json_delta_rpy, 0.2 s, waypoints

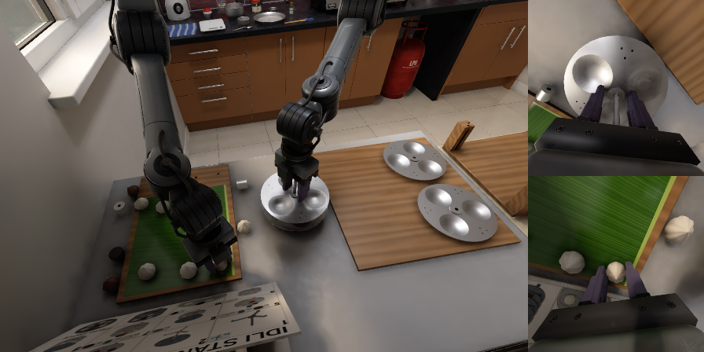R 482 -229 29, 0 0 -100, -44 90 0, 34. L 360 -13 78, 0 0 -100, 86 51 0, 42. Base. Camera 755 -148 587, -67 10 -74, 20 98 -5

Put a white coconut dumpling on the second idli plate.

{"right": {"position": {"x": -0.1, "y": -0.1, "z": 0.6}, "grip": 0.33}, "left": {"position": {"x": -4.5, "y": 7.4, "z": 6.1}}, "base": {"forward": 0.2, "left": -0.1, "turn_left": 0.0}}
